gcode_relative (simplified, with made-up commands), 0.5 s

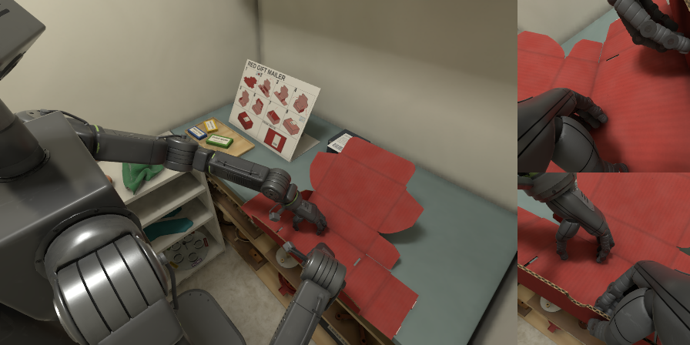R 417 -245 826, -13 37 -92, 99 6 -12, 0, tips 13 27 102, 17 38 103, 3 41 103, -11 40 103, -23 41 92. L 508 -170 795, 0 -1 -100, -58 82 -1, 53, tips 13 -8 104, 17 -73 106, 4 -75 105, -10 -77 102, -23 -77 91. Base. Camera 124 -425 1488, 45 55 -70, 74 -67 -6

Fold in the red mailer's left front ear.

T1 G91 G1 X0.8 Y0.0 Z-1.3
T1 M100 (thumb) 0.6 6.9 -3.6
T1 M100 (index) -2.5 -7.8 -5.3
T1 M100 (middle) 0.5 -5.3 -1.7
T1 M100 (ring) 1.8 -6.0 -3.7
T2 G91 G1 X0.0 Y0.0 Z0.0 A0.0 B0.0 C0.0 S59.7
